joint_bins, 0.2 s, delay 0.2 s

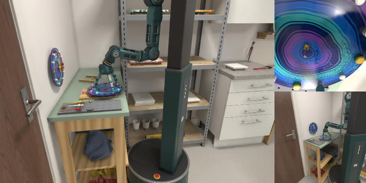R joints -54 -5 109 -19 -72 -152, 295 231 914, -3 -7 -100, -90 -44 5, 148, tips 0 -84 152, 73 42 153, -80 46 148. Torso joints 827. Base. Camera -448 1109 1330, 47 -80 -38, -86 -50 0

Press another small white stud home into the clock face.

126 128 127 125 128 130 252 128 128 128 128 128 128 132 126 130 128 128 128 128
